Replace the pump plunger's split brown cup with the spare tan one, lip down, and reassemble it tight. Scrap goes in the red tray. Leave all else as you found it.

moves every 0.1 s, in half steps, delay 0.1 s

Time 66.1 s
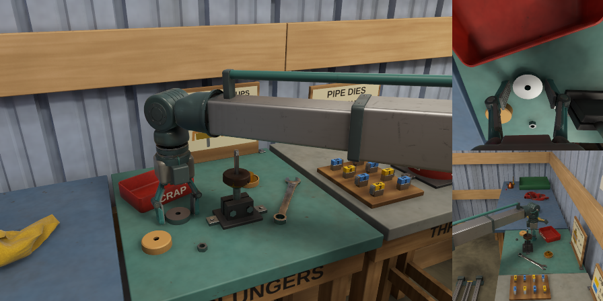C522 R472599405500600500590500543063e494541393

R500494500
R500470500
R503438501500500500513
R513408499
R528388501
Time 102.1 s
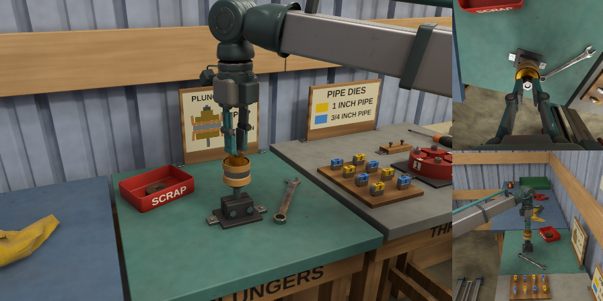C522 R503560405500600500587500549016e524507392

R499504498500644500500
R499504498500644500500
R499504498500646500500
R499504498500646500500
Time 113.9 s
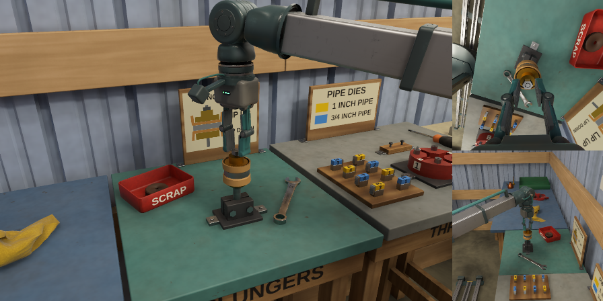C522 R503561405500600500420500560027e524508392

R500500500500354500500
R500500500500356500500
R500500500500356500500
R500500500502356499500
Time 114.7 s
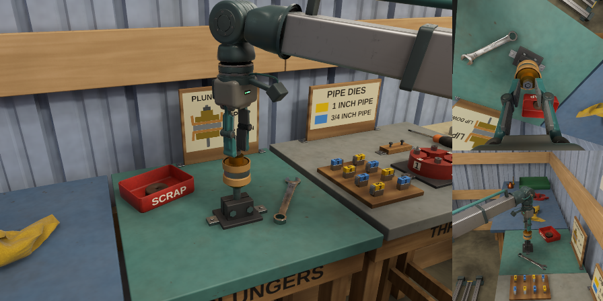C522 R503561405500600500443500418027e524508392

R500500500500354500500
R500500500500356500500
R500500500500356500500
R500500500500356500500
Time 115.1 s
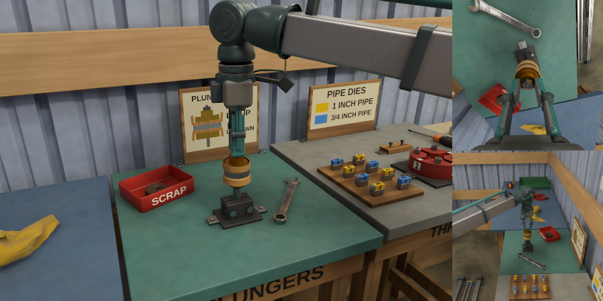C522 R503561405500600500530500405027e524508392

R500500500502356499500
R500500500502356499500
R500500500500354500500
R500500500500354500500
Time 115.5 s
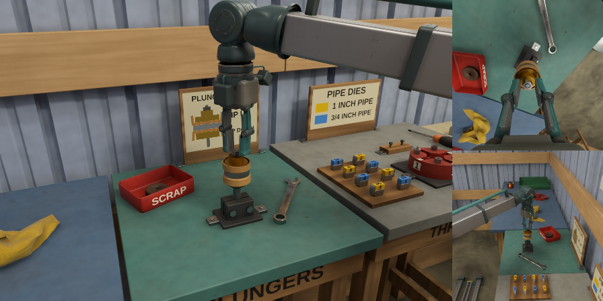C522 R503561405500600500585500447027e524508392

R500500500500356500500
R500500500500356500500
R499500498500356500500
R500500500500378500500
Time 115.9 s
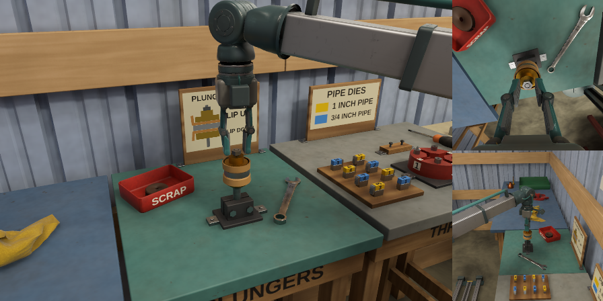C522 R503561405500600500597500524027e524508392

R500500500500422500500
R500500500500462500500
hold
hold
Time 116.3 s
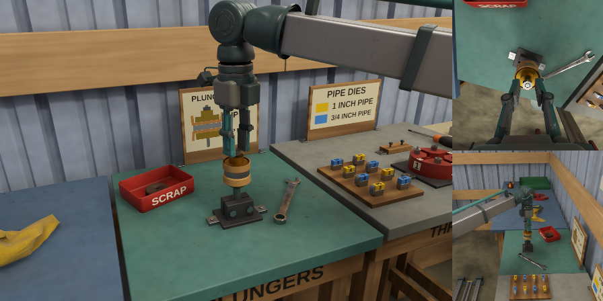C522 R503561405500600500571500571027e524508392

hold
R500500500500500500473
hold
hold
hold
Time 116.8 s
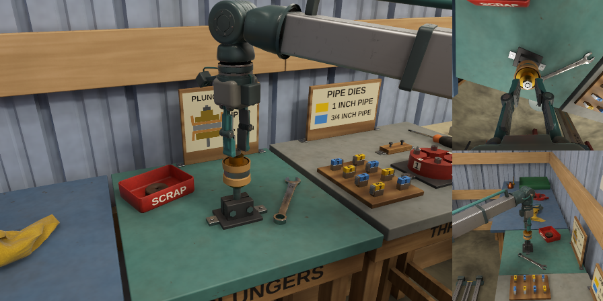C522 R503561405500600500570500571025e524508392

hold
hold
R500500500500508500500
R500500500500544500500
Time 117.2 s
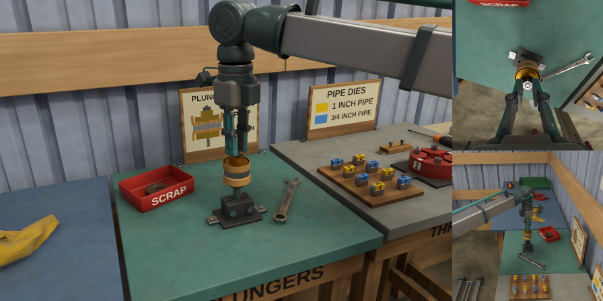C522 R503561405500600500570500571016e524508392

R500500500500588500500
R500500500500622500500
R500500500500636500500
R500500500500642500500
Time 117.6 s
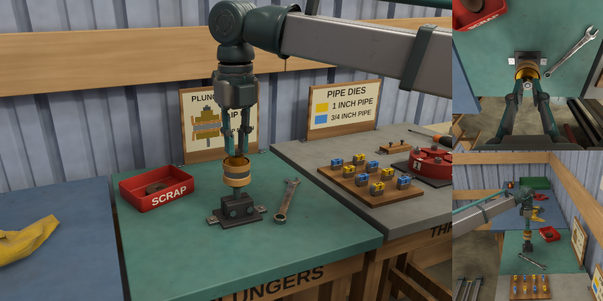C522 R503561405500600500598500522016e524508392

R500500500500644500500
R500500500500644500500
R500500500500644500500
R500500500500644500500
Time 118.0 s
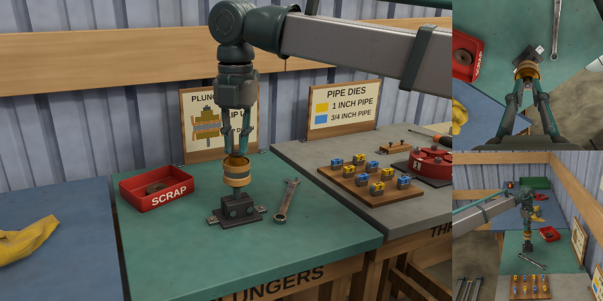C522 R503561405500600500584500445016e524508392

R500500500500646500500
R500500500500646500500
R500500500500646500500
R500500500500644500500
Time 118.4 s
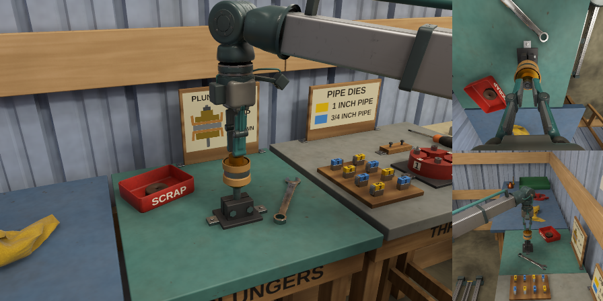C522 R503561405500600500528500404016e524508392

R500500500500644500500
R500500500500644500500
R500500500500644500500
R500500500500644500500
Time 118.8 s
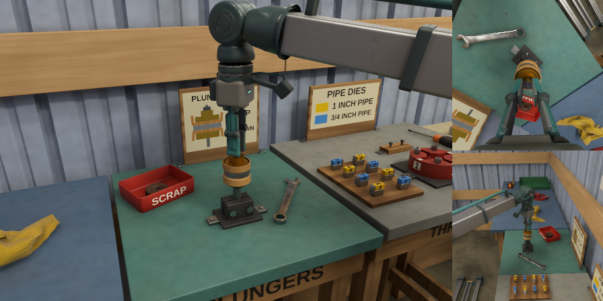C522 R503561405500600500451500413016e524508392

R500500500500646500500
R500500500500646500500
R500500500500646500500
R500500500500644500500
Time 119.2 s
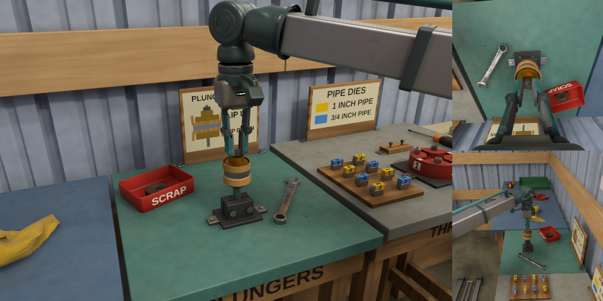C522 R503561405500600500403500476016e524508392

R500500500500644500500
R500500500500644500500
R500500500500644500500
R500500500500646500500
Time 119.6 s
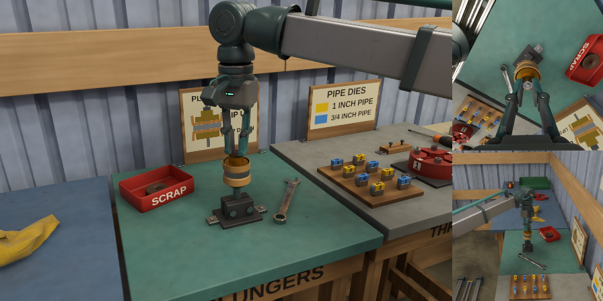C522 R503561405500600500415500553016e524508392

R500500500500638500500
R500500500500600500500
R500500500500556500500
R500500500500524500500
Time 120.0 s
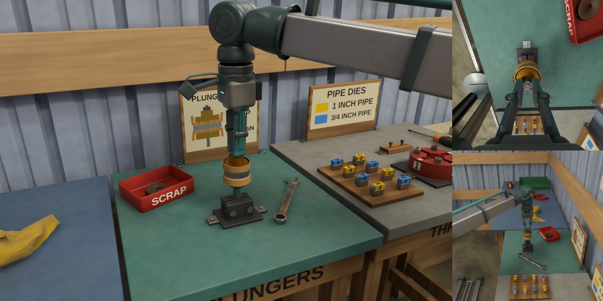C522 R503561405500600500468500595016e524508392

hold
hold
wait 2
R500500500500500500511
hold
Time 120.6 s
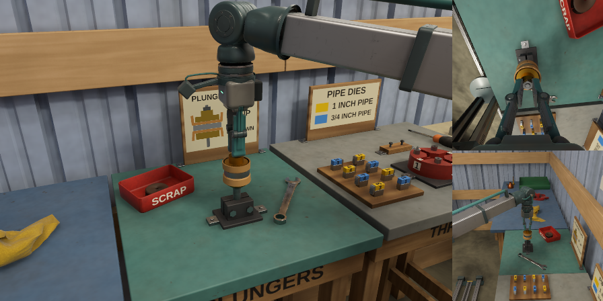C522 R503561405500600500474500597016e524508392

hold
hold
hold
hold
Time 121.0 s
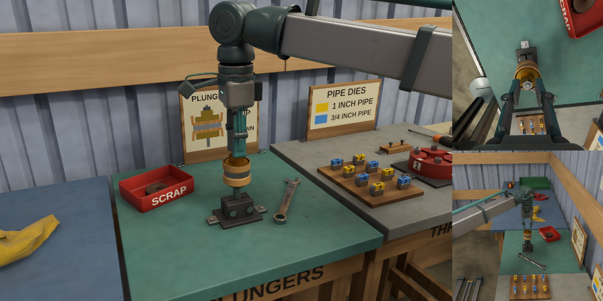C522 R503561405500600500474500597027e524508392

R500500500500476500500
R500500500500432500500
R500500500500392500500
R500500500500370500500
